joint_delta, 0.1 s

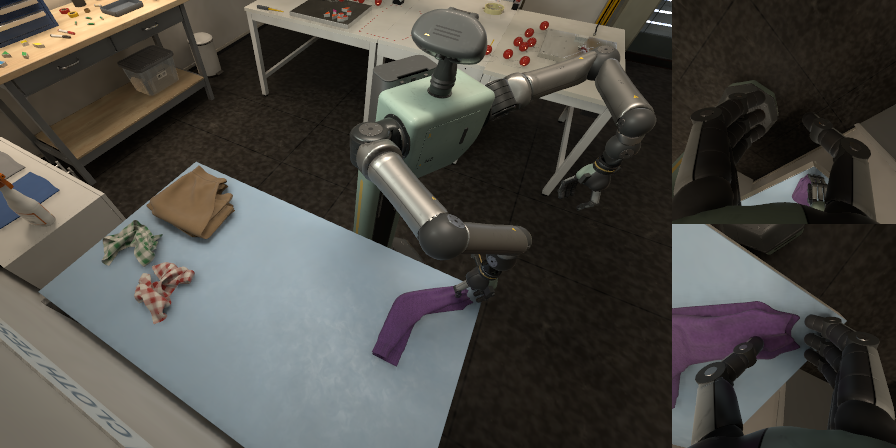R joints 96 11 -118 99 -67 3 110, 463 -46 827, -2 -7 -100, 38 92 -7, 47, tips 0 -33 145, 23 32 146, 0 32 147, -23 32 146. L joints 146 73 -143 121 -84 12 -62, 406 421 994, 0 0 -100, 97 -23 0, 43, tips 0 31 145, 23 -30 146, 0 -30 147, -23 -30 147. Torso joints 728. Base. Camera 649 -659 1824, -53 29 -80, 48 88 0

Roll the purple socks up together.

R499500499499501499499501t500500500i500500501m500500500r500500501 L500500500500500500500501t500500500i500500500m500500499r500500499 B500500500
